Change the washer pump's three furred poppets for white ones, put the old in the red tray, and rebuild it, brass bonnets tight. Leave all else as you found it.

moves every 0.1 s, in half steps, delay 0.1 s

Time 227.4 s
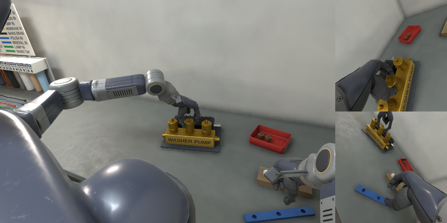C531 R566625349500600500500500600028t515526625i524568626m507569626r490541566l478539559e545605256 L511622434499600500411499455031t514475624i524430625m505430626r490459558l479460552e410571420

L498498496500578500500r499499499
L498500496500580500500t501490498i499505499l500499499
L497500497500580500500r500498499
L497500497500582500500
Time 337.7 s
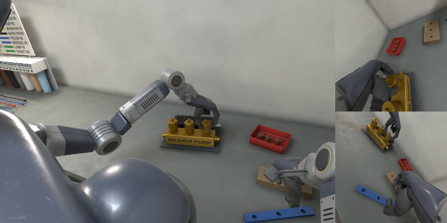C531 R566625349500600500499500600021t517521607i517572608m506544574r490540566l479539559e545604256 L528623430499600500400499497030t516475624i524430625m506430625r490459558l479460552e440601399

L497496497499552499500t500485496r500499499l500499499
L497496497499516499500i499508498
hold
Lm500507498r500499499
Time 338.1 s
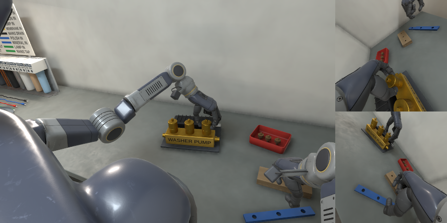C531 R566625349500600500499500600021t517521607i517572608m506544574r490540566l479539559e545604256 L528623430500600500404500530030t515476624i524431625m506430625r490459557l478459551e442595401

Lt501490498i499505499m500505498
Lt500498500i500501500m500501500r500500501
L497498497500490500500t500501500i500499500m500499500r500501501
L496498499500454500500t500502500i500498500m500498500
L496498499500420500500t501503500i500496500m500496500
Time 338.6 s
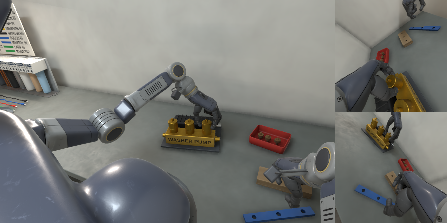C531 R566625349500600500499500600021t517521607i517572608m506544574r490540566l479539559e545604256 L528623429500600500404500527033t514477624i524430625m506429626r490458557l478458551e442596400

L496500499500404500500t501504500i500496500m500496500
L497500500500398500500i500497500l500500501
L499498499500396500500r500500502l500500503
L500498497500394500500i499499500r500501506l500501503
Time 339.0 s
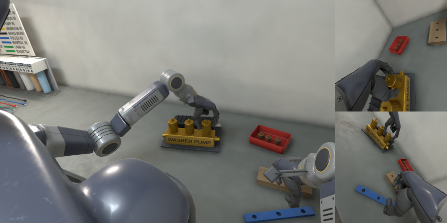C531 R566625349500600500499500600021t517521607i517572608m506544574r490540566l479539559e545604256 L528623430500600500409500459041t515481624i525425625m506425625r490459557l478459551e438607396

L499500499500392500500l501502505e548480476
L497500500501390501500t500497500i499503500m500503500r500500506l501502506
L497498500501394501500t500495500i500505500m500505500
L499498499499398501500t500495500i500505500m500505500
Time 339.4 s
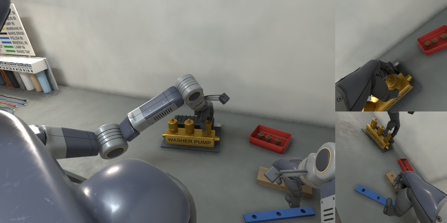C531 R566625349500600500499500600021t517521607i517572608m506544574r490540566l479539559e546604256 L528623430500600500468500405041t515481624i524425625m506425625r490460564l479461557e448604391

L497498497499426501500t500496500i500504500m500505500
L494498497501468501500t501496499i500501499m500502499
L493500499500516500500t501484496i499507498m500508497r500500498l500500498
L494498500500560500500t503474492i498513497m499513495r500500497
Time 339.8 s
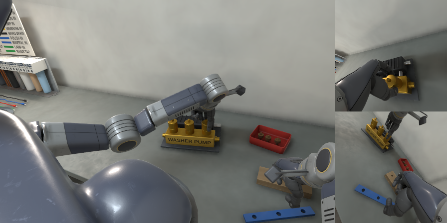C531 R566625349500600500499500600021t517521607i517572608m506544574r490540566l479539559e546604256 L528623429500600500521500402033t515477624i524430625m506429626r490459566l479461560e459593384

L496498499500586500500t502473491i498514497m499514495l501500497e437554537
L496498499500600500500t501473491i499514496m500514495r500500497
L496498499500608500500t500475492i499514496r500500497l501499497
L497498500500610500500t500477493i499513497m500512496
